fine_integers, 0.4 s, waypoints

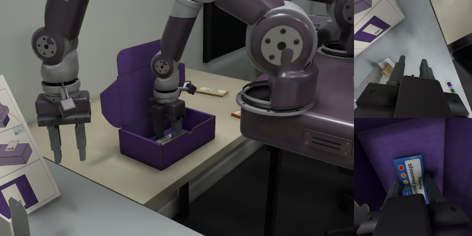R 452 9 18, -1 0 -100, 100 -3 -1, 51. L 398 376 152, 0 0 -100, -67 -74 0, 36. Base. Camera -216 809 543, 57 -72 -40, -79 -62 -1
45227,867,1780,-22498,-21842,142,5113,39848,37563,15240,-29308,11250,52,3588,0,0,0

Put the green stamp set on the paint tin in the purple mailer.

45257,936,1948,-22494,-21844,170,6613,39856,37552,15239,-29308,11251,65,3588,-16,-1,-1
